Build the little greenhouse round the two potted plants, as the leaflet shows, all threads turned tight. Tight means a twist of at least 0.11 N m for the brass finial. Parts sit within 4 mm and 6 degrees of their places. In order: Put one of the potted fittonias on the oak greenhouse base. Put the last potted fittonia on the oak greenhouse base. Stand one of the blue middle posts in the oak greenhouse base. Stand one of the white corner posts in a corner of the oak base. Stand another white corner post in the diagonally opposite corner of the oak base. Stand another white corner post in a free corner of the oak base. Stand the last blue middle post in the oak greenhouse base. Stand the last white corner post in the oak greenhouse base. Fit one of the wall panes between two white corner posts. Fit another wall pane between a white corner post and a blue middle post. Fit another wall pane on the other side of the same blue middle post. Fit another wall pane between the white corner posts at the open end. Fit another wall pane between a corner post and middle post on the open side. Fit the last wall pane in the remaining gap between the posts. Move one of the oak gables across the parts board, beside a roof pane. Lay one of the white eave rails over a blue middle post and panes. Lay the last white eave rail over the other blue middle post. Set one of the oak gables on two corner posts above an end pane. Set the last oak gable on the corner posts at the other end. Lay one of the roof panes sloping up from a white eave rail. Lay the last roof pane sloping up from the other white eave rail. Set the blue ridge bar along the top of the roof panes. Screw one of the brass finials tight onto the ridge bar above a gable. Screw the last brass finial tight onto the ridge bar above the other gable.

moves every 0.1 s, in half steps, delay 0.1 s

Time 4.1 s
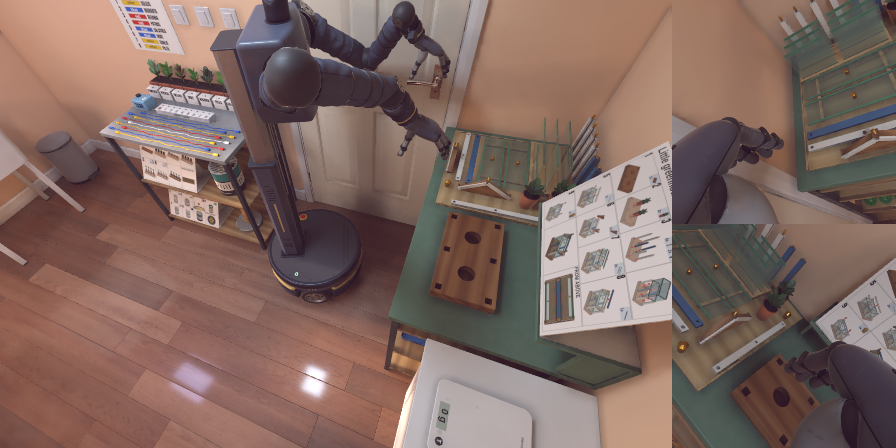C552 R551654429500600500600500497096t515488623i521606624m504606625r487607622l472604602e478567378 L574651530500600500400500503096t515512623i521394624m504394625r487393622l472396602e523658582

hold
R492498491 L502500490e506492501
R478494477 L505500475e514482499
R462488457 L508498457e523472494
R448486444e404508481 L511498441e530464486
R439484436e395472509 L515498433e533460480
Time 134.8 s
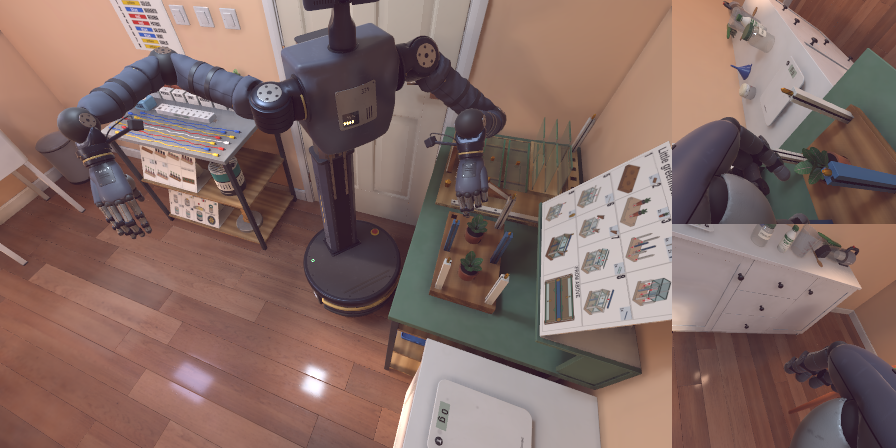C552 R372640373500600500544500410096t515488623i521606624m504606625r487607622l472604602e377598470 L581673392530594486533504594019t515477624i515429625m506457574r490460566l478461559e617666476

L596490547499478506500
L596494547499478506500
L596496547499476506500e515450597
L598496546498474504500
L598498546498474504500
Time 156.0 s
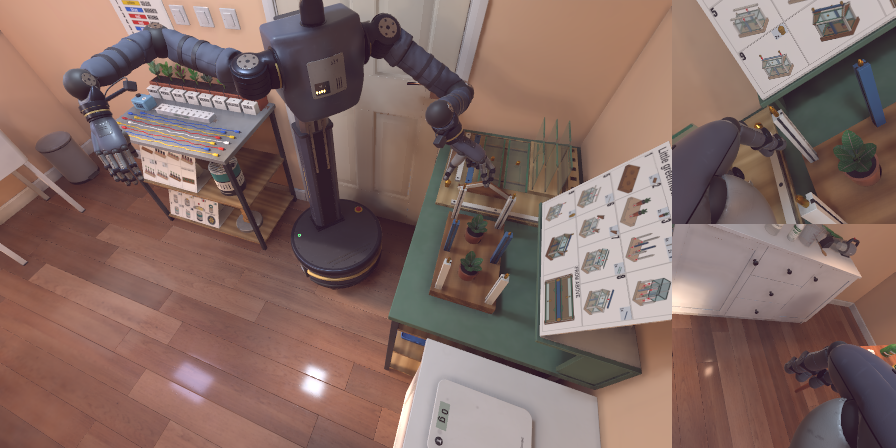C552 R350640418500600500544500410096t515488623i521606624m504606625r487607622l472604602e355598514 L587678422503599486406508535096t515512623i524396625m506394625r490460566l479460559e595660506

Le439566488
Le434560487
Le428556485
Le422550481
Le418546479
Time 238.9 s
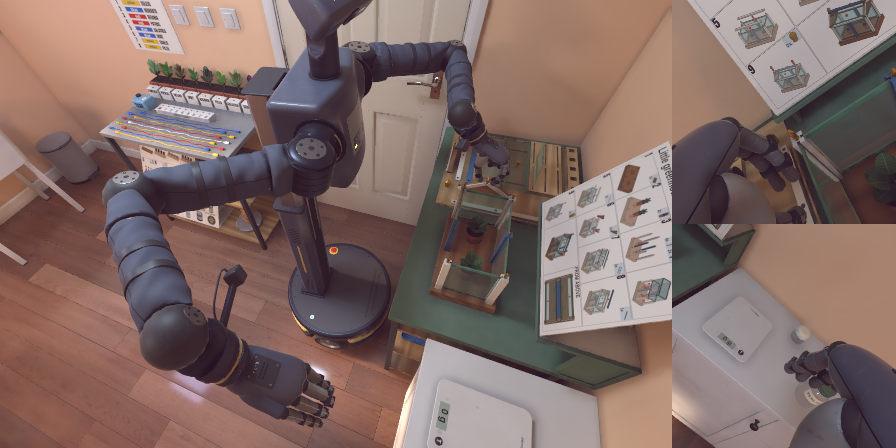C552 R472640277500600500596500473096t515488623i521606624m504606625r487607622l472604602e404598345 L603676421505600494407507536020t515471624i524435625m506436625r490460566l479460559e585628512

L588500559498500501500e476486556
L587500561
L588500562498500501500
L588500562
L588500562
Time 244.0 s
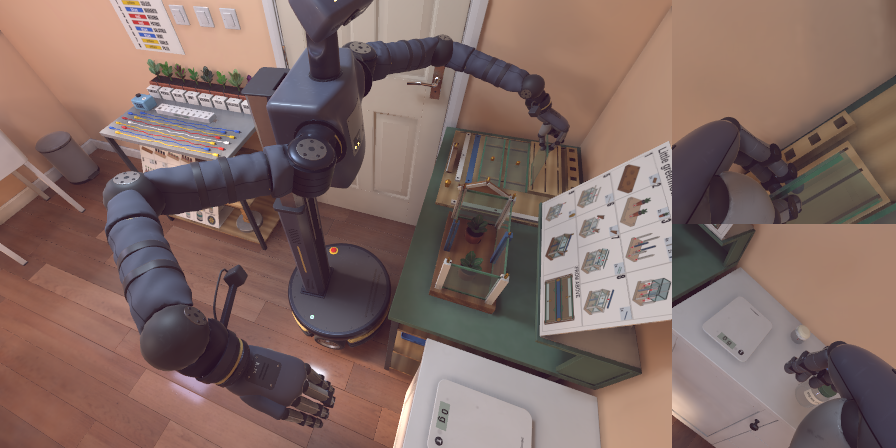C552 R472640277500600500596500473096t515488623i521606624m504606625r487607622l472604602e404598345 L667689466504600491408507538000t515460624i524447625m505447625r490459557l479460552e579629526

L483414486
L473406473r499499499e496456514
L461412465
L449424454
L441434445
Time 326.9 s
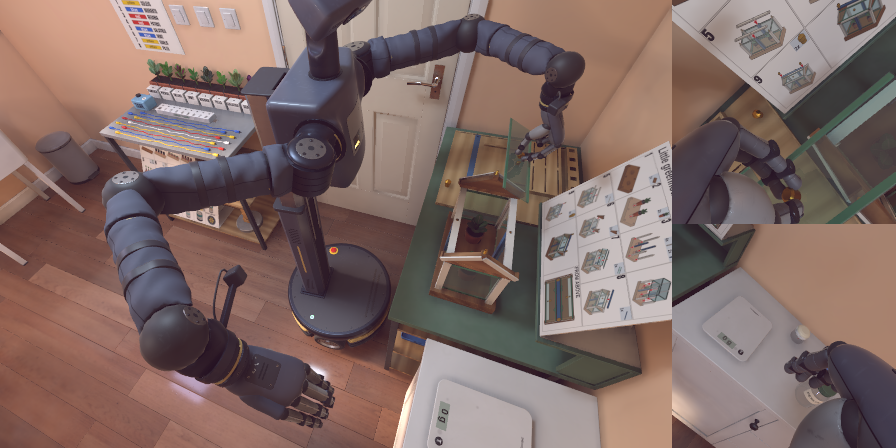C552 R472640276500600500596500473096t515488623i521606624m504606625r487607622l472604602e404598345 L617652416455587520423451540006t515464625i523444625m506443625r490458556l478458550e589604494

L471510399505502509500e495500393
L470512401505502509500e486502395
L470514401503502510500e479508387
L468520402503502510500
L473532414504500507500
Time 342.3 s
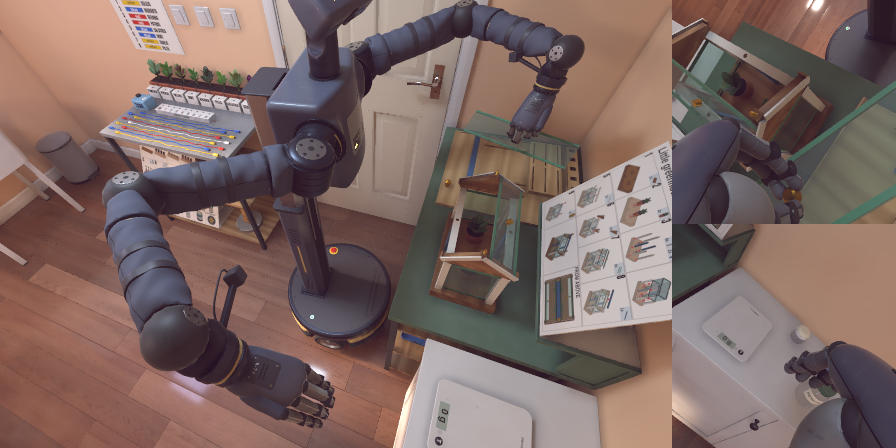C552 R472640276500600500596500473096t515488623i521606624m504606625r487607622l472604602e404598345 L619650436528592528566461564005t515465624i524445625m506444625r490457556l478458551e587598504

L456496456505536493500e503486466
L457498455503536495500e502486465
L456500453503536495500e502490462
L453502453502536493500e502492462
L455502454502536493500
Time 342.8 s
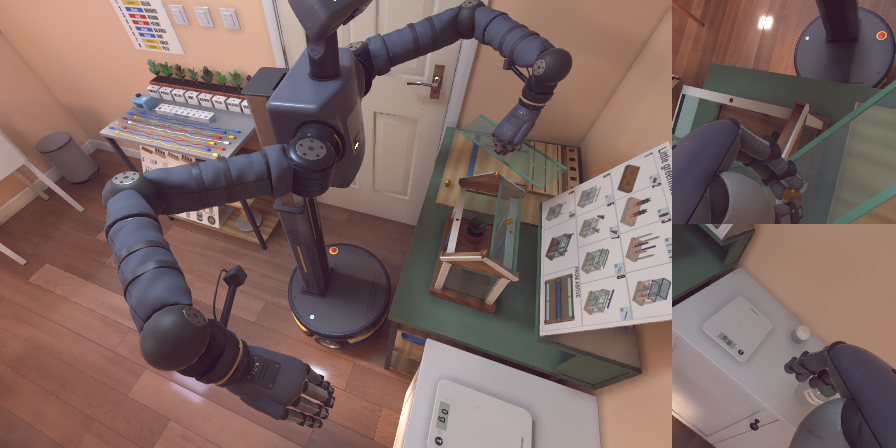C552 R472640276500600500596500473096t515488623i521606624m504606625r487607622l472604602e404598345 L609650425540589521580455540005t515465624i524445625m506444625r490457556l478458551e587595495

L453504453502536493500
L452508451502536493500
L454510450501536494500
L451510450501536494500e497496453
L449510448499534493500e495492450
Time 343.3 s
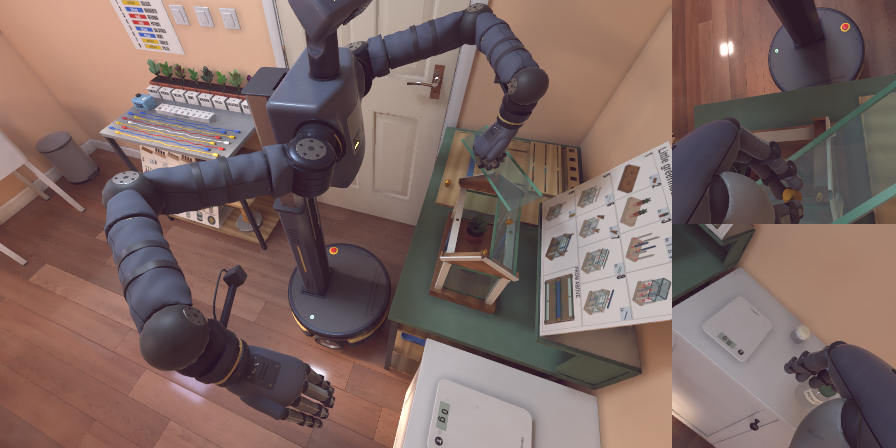C552 R472640276500600500596500473096t515488623i521606624m504606625r487607622l472604602e404598345 L596651410551586506585448508005t515465624i524445625m506444625r490457556l478458551e588595483

L447512445499536493500
L444516442499536493500
L443522441498536491500
L447534442496534493500
L454544450498530494500e489516446
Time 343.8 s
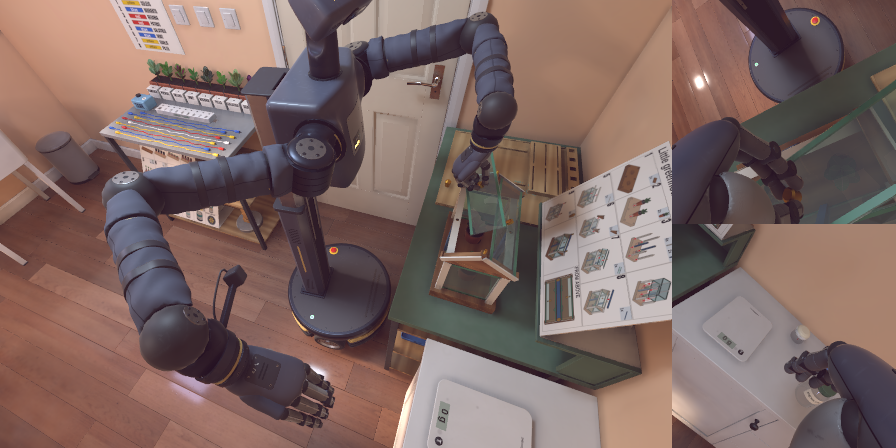C552 R472640276500600500596500473096t515488623i521606624m504606625r487607622l472604602e404598345 L581655394556582487579442480005t515465624i524445625m506444625r490457556l478458551e586595468

L471548472497520497500e494516468
L490540490
L498524501500502500500
hold
hold
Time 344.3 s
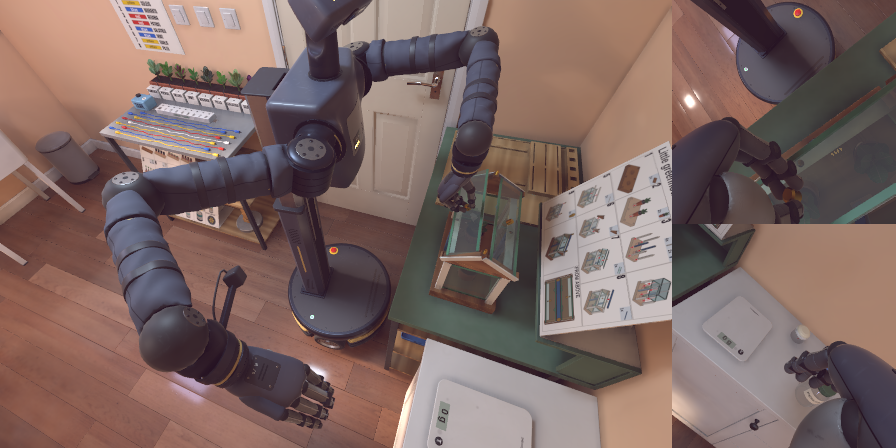C552 R472640276500600500596500473096t515488623i521606624m504606625r487607622l472604602e404598345 L575666387556580477573440469005t515465624i524445625m506444625r490457556l478458551e585599460

hold
L500498503497502500500
L500500503496504498500
L501500504496504498500
hold
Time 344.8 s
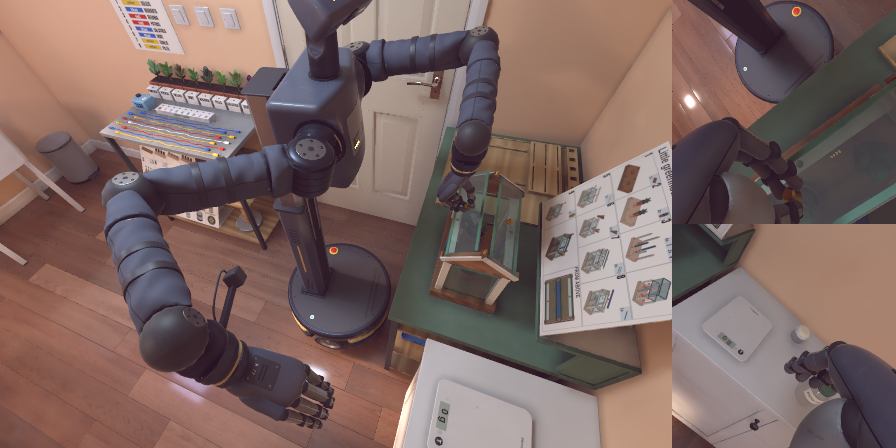C552 R472640276500600500596500473096t515488623i521606624m504606625r487607622l472604602e404598345 L575666387556579475573439469005t515465624i524445625m506444625r490457556l478458551e585599462

L503506500497502500500
L506514498
hold
L503504500
L501500504501500502500
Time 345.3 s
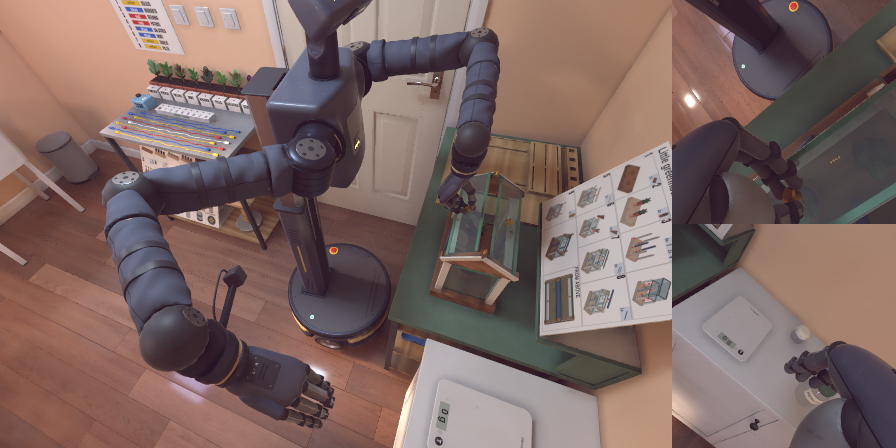C552 R472640276500600500596500473096t515488623i521606624m504606625r487607622l472604602e404598345 L576668387556578473572438469005t515465624i524445625m506444625r490457556l478458551e586601463

L502502506503500503500
L503504503505498503500
L503506500505498503500
L503504497505498503500
L503504497505498503500
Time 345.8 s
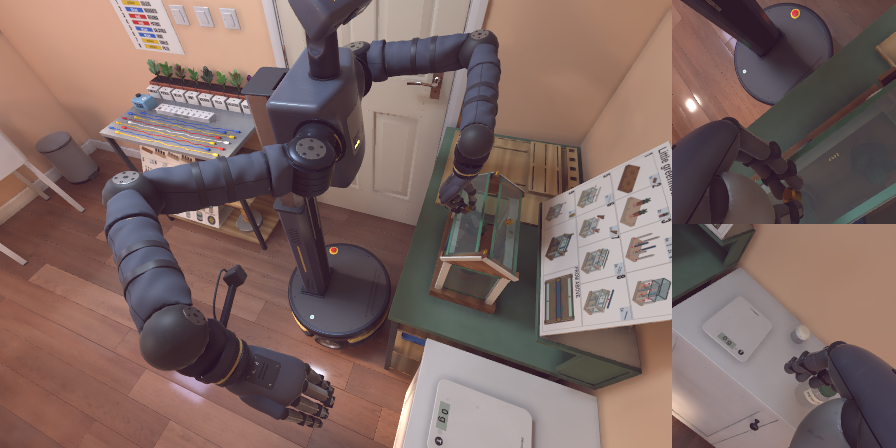C552 R472640276500600500596500473096t515488623i521606624m504606625r487607622l472604602e404598345 L576669388554580476574441468005t515465624i524445625m506444625r490457556l478458551e586602462

L502504499504498505500t501488496
L500502500502500506500
L500500500502500506500
L500502500502500506500
L498504501502500506500
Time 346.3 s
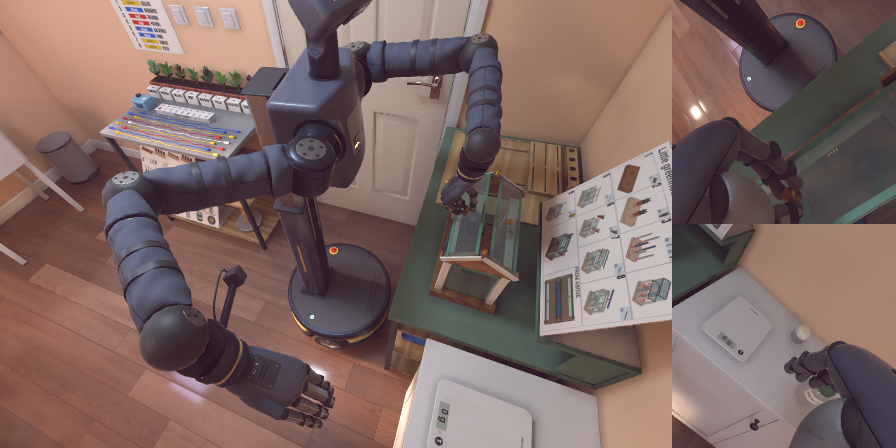C552 R472640276500600500596500473096t515488623i521606624m504606625r487607622l472604602e404598345 L577670387551584479577445466005t515464624i524445625m506444625r490457556l478458551e585603460

L496504501504500507500
hold
L498502501
hold
hold
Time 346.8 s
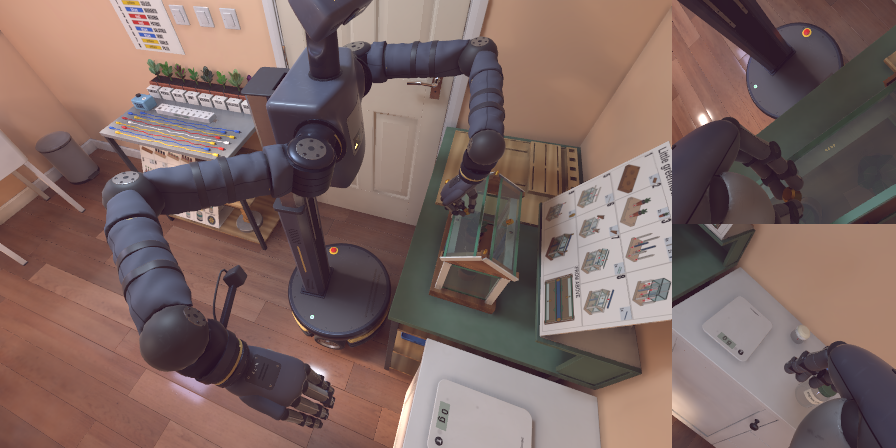C552 R472640276500600500596500473096t515488623i521606624m504606625r487607622l472604602e404598345 L576671387547586481579449465005t515464624i524445625m506444625r490457556l478458551e585605460

Lt501492497i498506498m500504498
Lt500497499i499502499m500501499
Lt500501500i500499500m500499500
Lt500502500i500498500m500498500
Lt500503500i500497500m500497500
Lt500504500i500496500m500496500
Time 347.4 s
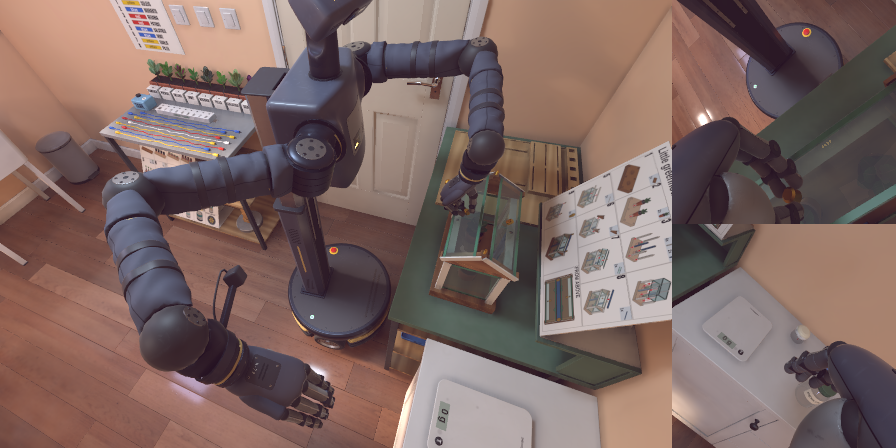C552 R472640276500600500596500473096t515488623i521606624m504606625r487607622l472604602e404598345 L576671388547586481579449465010t514467624i524443626m506442625r490457556l478458551e586605460

Lt500508500i500488500m500490500r500502504l501502502
Li500490500r500501504l500501503
Lt501505500m500494500r500502507l501502506
Li499499500l500501504
L498496501r500500504
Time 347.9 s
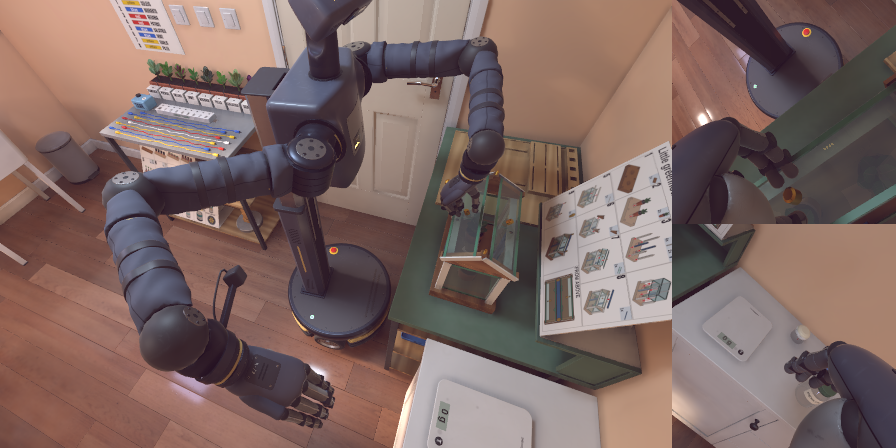C552 R472640276500600500596500473096t515488623i521606624m504606625r487607622l472604602e404598345 L576671388547586481579449465028t515475624i524431625m506432625r490459561l479460555e586605460

L491482505r500500502l500500502
L482468507r500500502
L482460507e497472505
L488460505r500500502l500500501e497474505
L494474502e497482503
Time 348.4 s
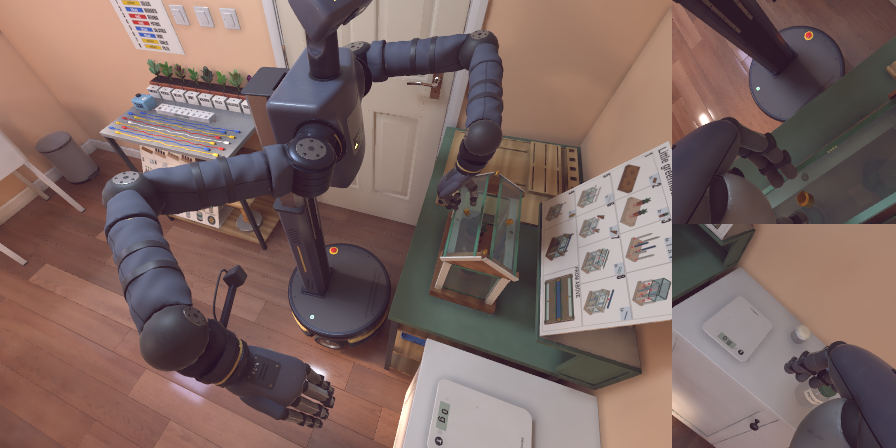C552 R472640276500600500596500473096t515488623i521606624m504606625r487607622l472604602e404598345 L573665389547586481579449465028t515475624i523432625m506432625r490459565l478460558e585601461

L498492501l501500501
hold
hold
Li500499500
Lt500504501i500494501m500504498
Lt500515502i498482502m499517486
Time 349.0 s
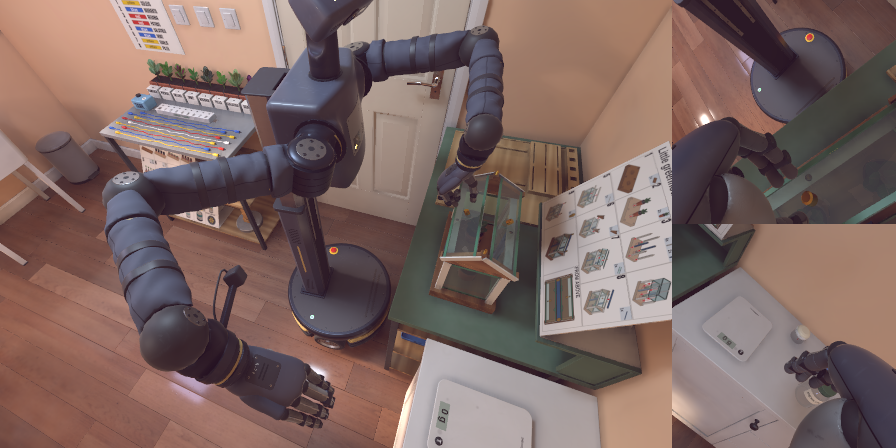C552 R472640276500600500596500473096t515488623i521606624m504606625r487607622l472604602e404598345 L572662389547586481579449465029t515475624i523432625m506432625r490459566l479461559e585599461

Lt500527501i496472501m499524469
Lt500531498i495470498m500519458
Lt500523497i494480496m501508465
Li495491497m501502483
Lm501501494
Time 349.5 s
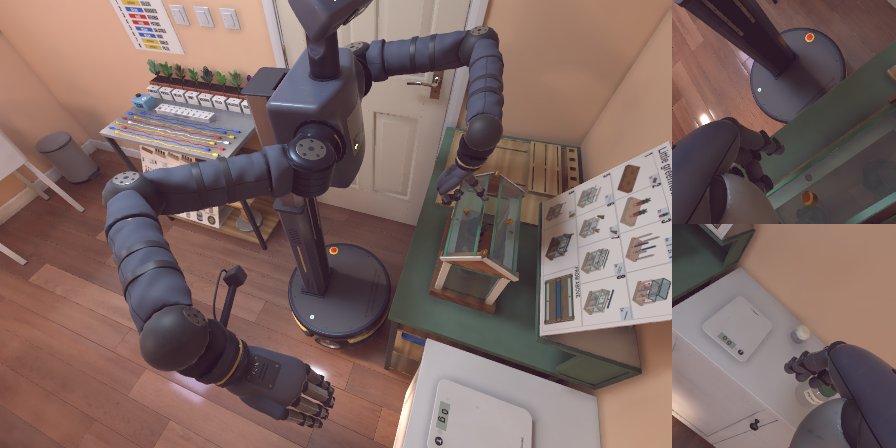C552 R472640276500600500596500473096t515488623i521606624m504606625r487607622l472604602e404598345 L572662389547586481579449465065t515507624i518398625m506457582r490459566l479461559e585599461

Lm500500497
L500500503t500492501i500504501
L498504517501492502500t500485501i500511502
L495510535500484503500t500485498i500512501
L492516553501476504500t500488494i500513496
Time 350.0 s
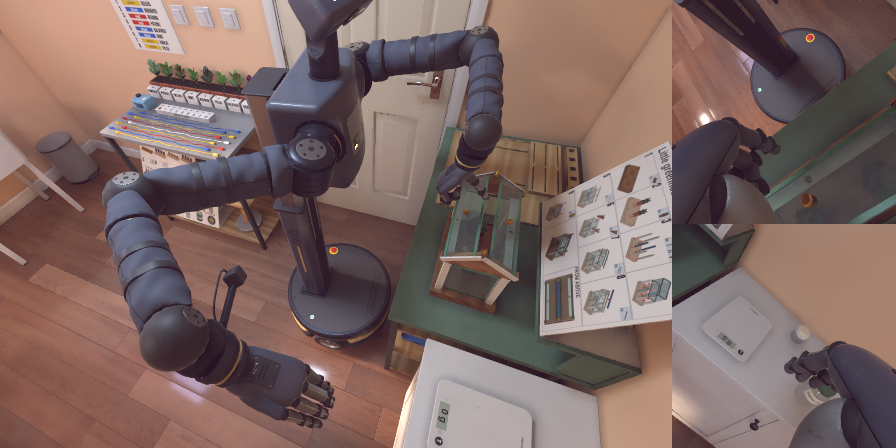C552 R472640276500600500596500473096t515488623i521606624m504606625r487607622l472604602e404598345 L572662390547586482580450467061t515504624i515400625m506457574r490459566l479461559e585599462

L491520567501468504500t500489487i500511491
L491522570501464507500t501490485i501513483
L491520567501464507500t501489488i501511486e511506566
L491520564501462507500i501510492e507502565
L491518562501462507500t500497498i500503498e504504564
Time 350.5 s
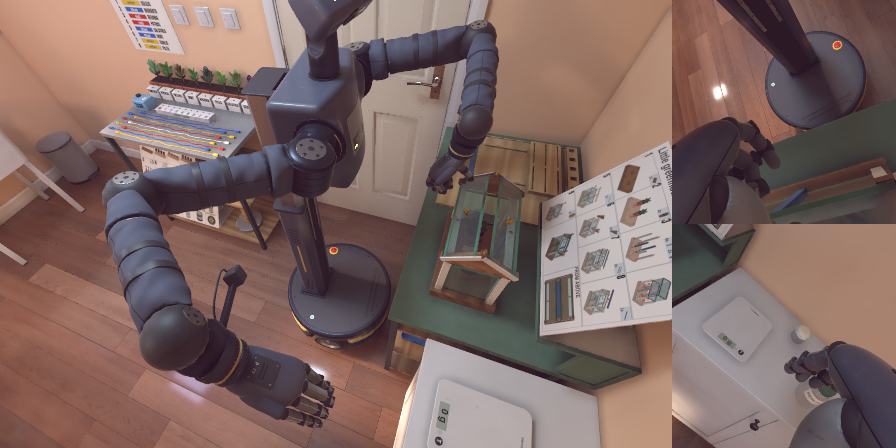C552 R472640277500600500596500473096t515488623i521606624m504606625r487607622l472604602e404598345 L570668407546589496588454491030t516484609i516422610m506457574r490459566l479461559e589601478

L492518559501464507500t500497499i500502499e502506566
L493516558499464506500i500502499m500500499r500500499
L495516556498462507500i500503500m500499500r500501500
L495516554498462507500t500501500i500502500
L496516552498462507500t500498500i500503499m500500498r500500498l500500499
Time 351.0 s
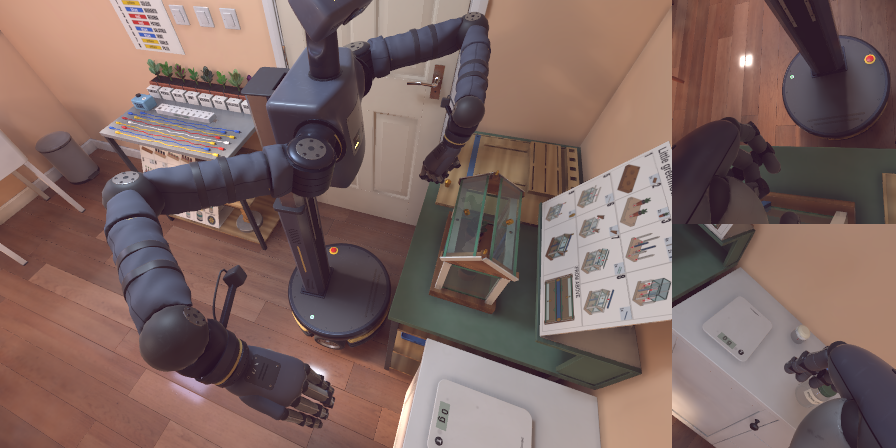C552 R472640276500600500596500473096t515488623i521606624m504606625r487607622l472604602e404598345 L568672424539591511589459523021t516479606i517428607m506457574r490459566l479461559e589603495

L498516551498462507500t500502500i500501500m500501500r499500500l500501500
L501516551497464505500t500498500i500503500m500500499r500500499
L502516550497464505500i500499501m500500501r500500501l500500501
L505516550497462505500e474504566
L507516549497462505500m500500501e471504568
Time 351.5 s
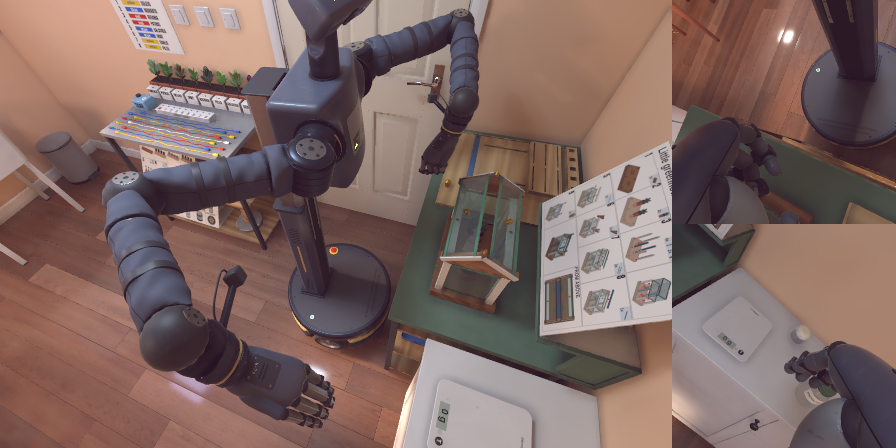C552 R472640276500600500596500473096t515488623i521606624m504606625r487607622l472604602e404598345 L567677438528594520577465553019t516478606i517431607m506456573r490460566l479461559e585607514

L508516548495464504500
L511516548495464504500
L514516548495462504500
L517516546495462504500
L519518544495464504500
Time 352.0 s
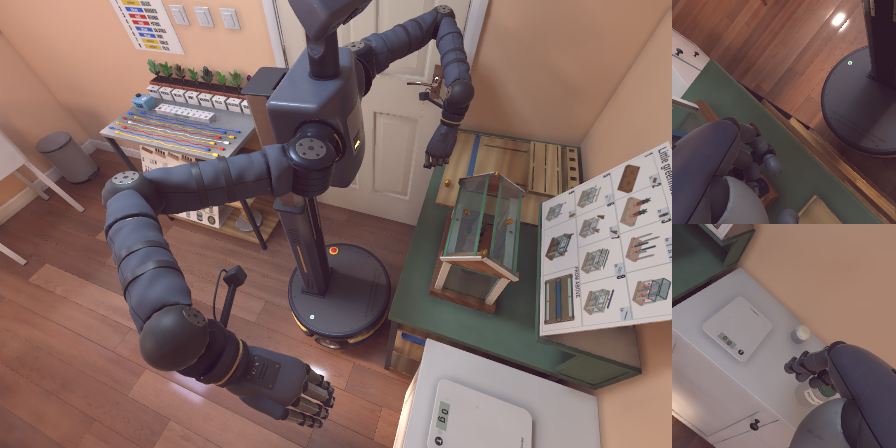C552 R472640276500600500596500473096t515488623i521606624m504606625r487607622l472604602e404598345 L569681451516596524555471578019t516477606i517429608m506456574r490460566l479461560e576610533

L521516545496464501500
L523516543496462501500
L524516542494462502500
L529518541493464501500
L530516540494464499500
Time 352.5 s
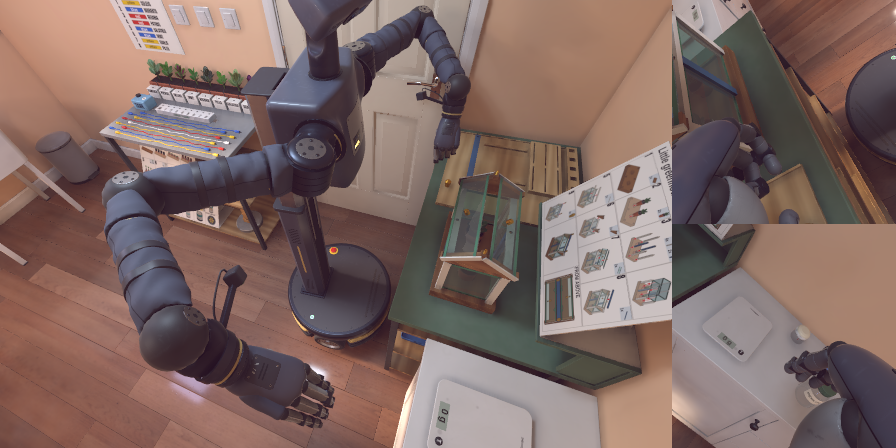C552 R472640276500600500596500473096t515488623i521606624m504606625r487607622l472604602e404598345 L575686463505597523525476594019t516477606i517429608m506456574r490460566l479461560e563614548

L532516539494462499500
L533516537494462499500
L538516536494464499500
L539516535494464499500
L541516534494462499500
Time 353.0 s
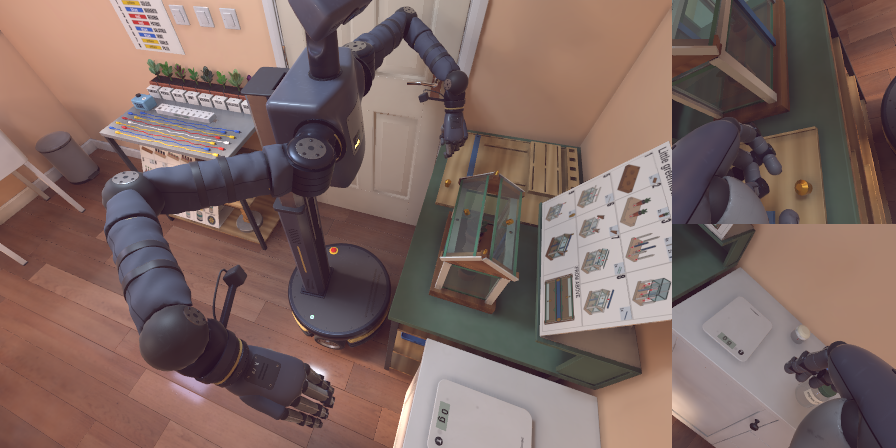C552 R472640276500600500596500473096t515488623i521606624m504606625r487607622l472604602e404598345 L583690473498598518492482598019t516477606i517429608m506456574r490460566l479461560e552616556

L542516532493462498500
L542516532495462497500
L544516531495464497500
L545514530495464497500
L547516531495462497500
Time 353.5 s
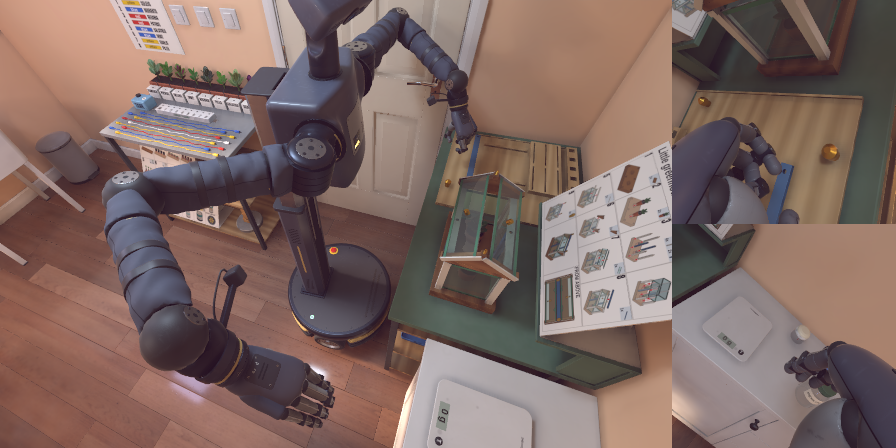C552 R472640277500600500596500473096t515488623i521606624m504606625r487607622l472604602e404598345 L595695481494599511458488590019t516477606i517429608m506456574r490460566l479461560e546618559

L550516532496462495500
L551518533496462495500
L551518533495464494500
L552520535495464494500
L555524535498462494500e516498494
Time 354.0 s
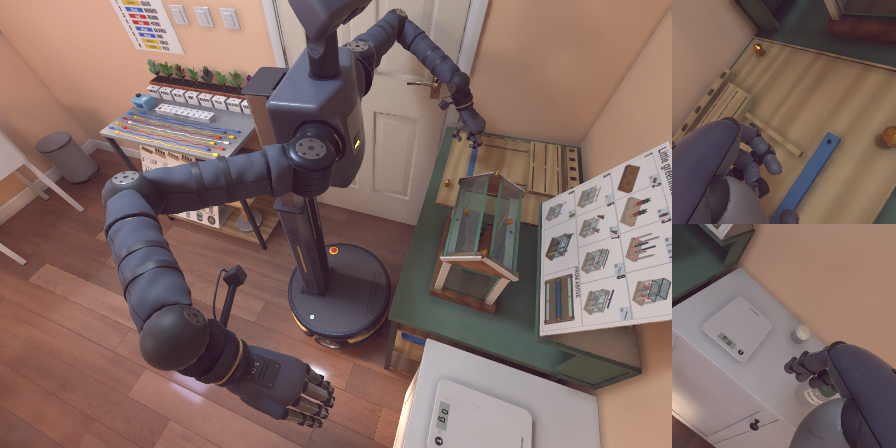C552 R472640276500600500596500473096t515488623i521606624m504606625r487607622l472604602e404598345 L608700490495600504429493570019t516477606i517429608m506456574r490460566l479461560e545619560

L556528537498462494500
L556534534498464494500
L550546532498466494500
L532546520499476496500
L513542510500488497500
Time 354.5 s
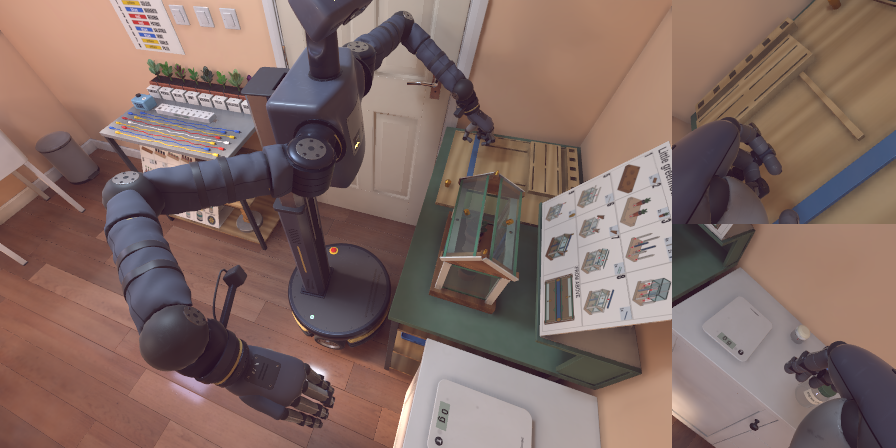C552 R472640276500600500596500473096t515488623i521606624m504606625r487607622l472604602e404598345 L622707498498600500411498546019t516477606i517429608m506456574r490460566l479461560e551620557

L504524502
L500508500
hold
hold
L500516500
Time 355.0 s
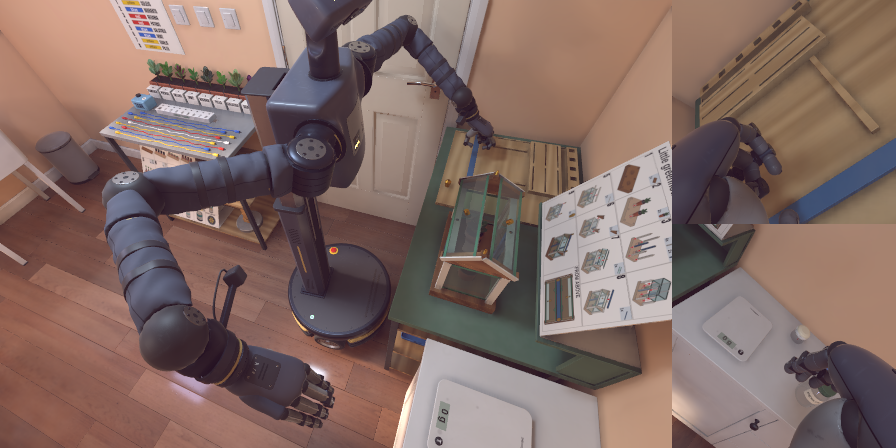C552 R472640276500600500596500473096t515488623i521606624m504606625r487607622l472604602e404598345 L625714500500600500408500538019t516477606i517429608m506456574r490460566l479461560e553622555

L500534500500498500500
L499550498
L497558500
L497552500
L500538500
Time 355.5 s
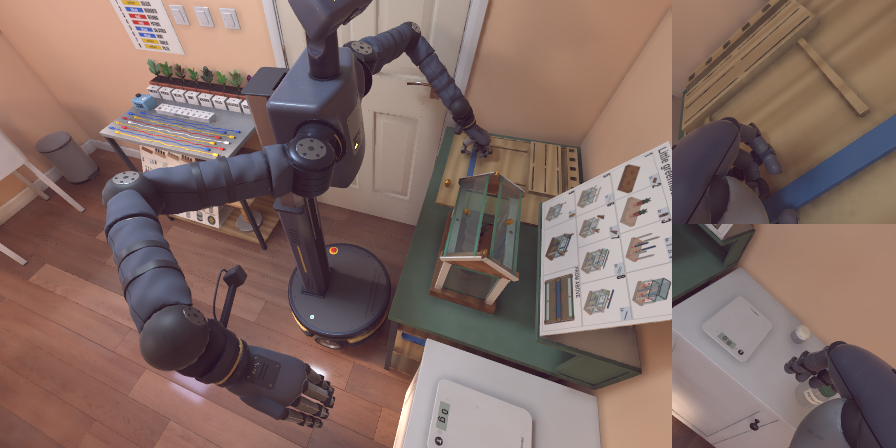C552 R472640276500600500596500473096t515488623i521606624m504606625r487607622l472604602e404598345 L624725500500600500407500537019t516477606i517429608m506456574r490460566l479461560e556627552

L500518500
hold
L497504500
Lt501496500i500504500
Lt501495500
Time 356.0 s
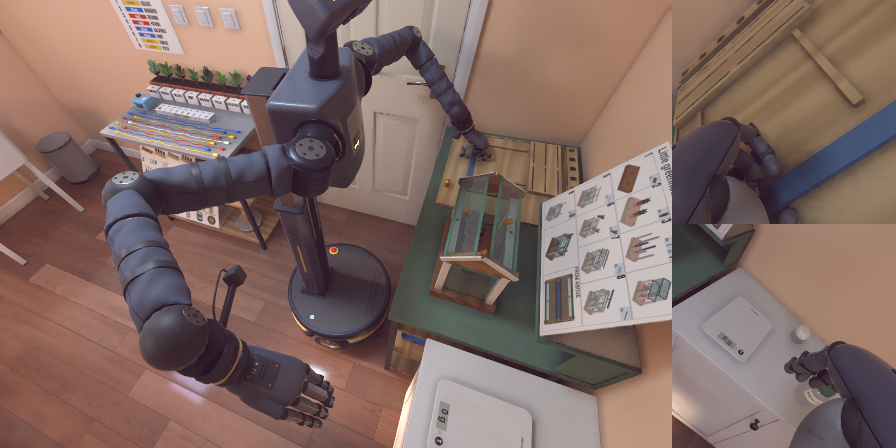C552 R472640276500600500596500473096t515488623i521606624m504606625r487607622l472604602e404598345 L625729500500600500407500537019t516477606i517429607m506456574r490460566l479461560e557630551

hold
Li501504501
Li500504501
Lt500498500i500504500
Lt500498500i500505500
Lt500497500
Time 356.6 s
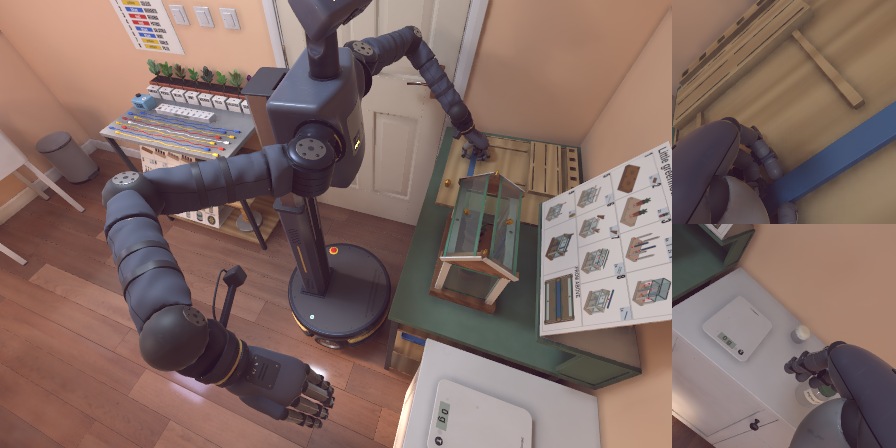C552 R472640276500600500596500473096t515488623i521606624m504606625r487607622l472604602e404598345 L625729500500600500407500537011t517471606i517434607m506457574r490460566l479461560e557630551

Li500505500
Lt500500499i500501500
Lt501498499i501503499m500500498r500500498l500500498
Lt501496498i501505498m500500497r500500497
L498502501m500500497l501500497
L498494501t501495498i501506498m500500497r500500497
L497486503m500500497r500500497l501499498
L498480501t500494498i501506498m500500497l501500498
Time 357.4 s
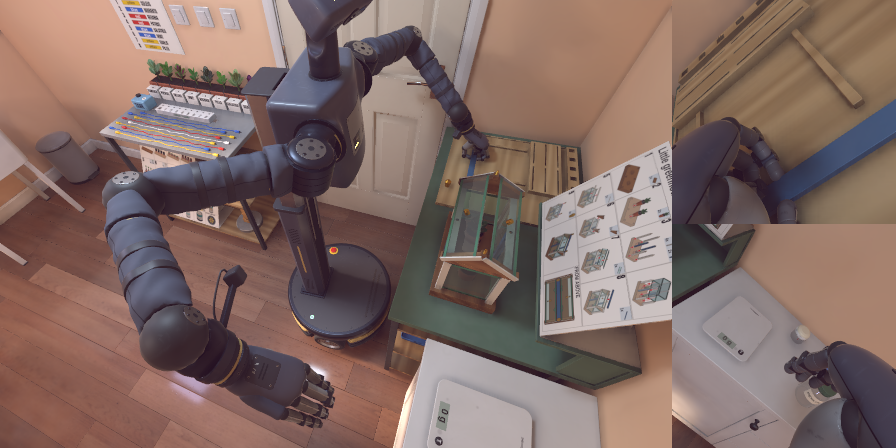C552 R472640276500600500596500473096t515488623i521606624m504606625r487607622l472604602e404598345 L625728500500600500407500537008t518470606i518437607m506456571r490460563l479461557e557629551

L499482498m500500497r500500497l500500498
L500490500m500500497l500500498
hold
Lm500500497r500499497l500499498
hold
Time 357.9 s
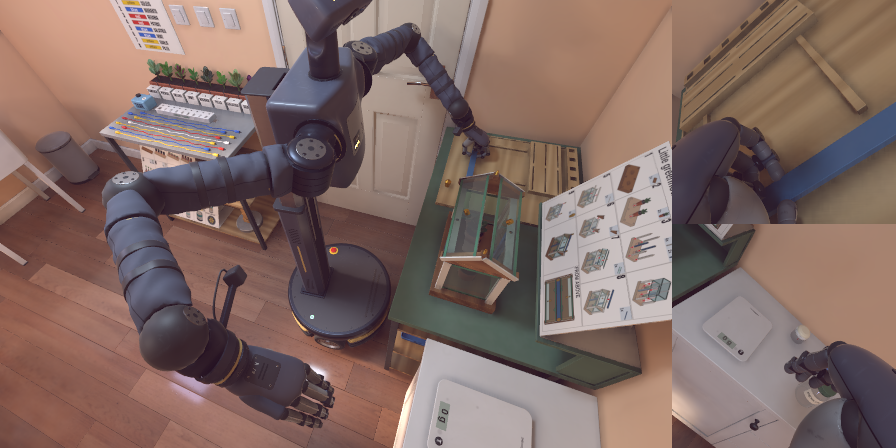C552 R472640276500600500596500473096t515488623i521606624m504606625r487607622l472604602e404598345 L624725500500600500407500537008t517470606i518437608m506456566r490460559l479460554e556628552

L500496500
L502478499i501507497m500499498r499499499l500499499
L502458499501500502500
L500432497501500504500e486466514
L499410496502500506500r500498499e483458517
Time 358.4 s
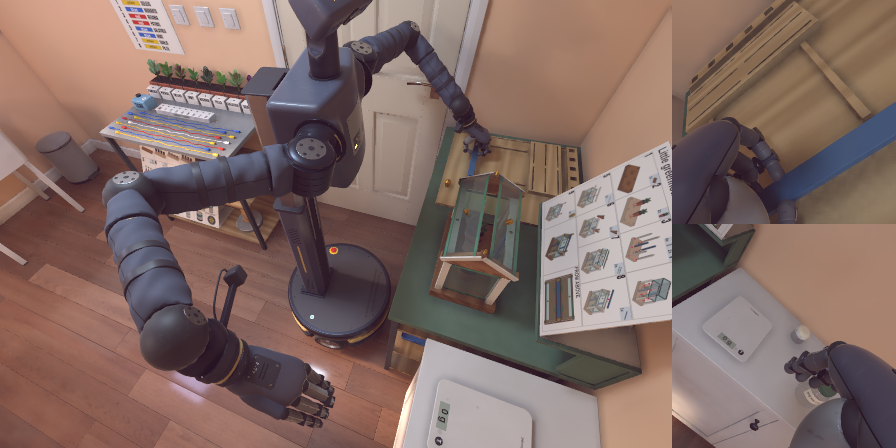C552 R472640277500600500596500473096t515488623i521606624m504606625r487607622l472604602e404598345 L625721500500600500407500537009t517470606i518437608m506456563r490459557l478459552e555626553

L498398491504500507500
L495396488502500509500
L494396484502500509500
L495396478503500510500
L494398471505500509500
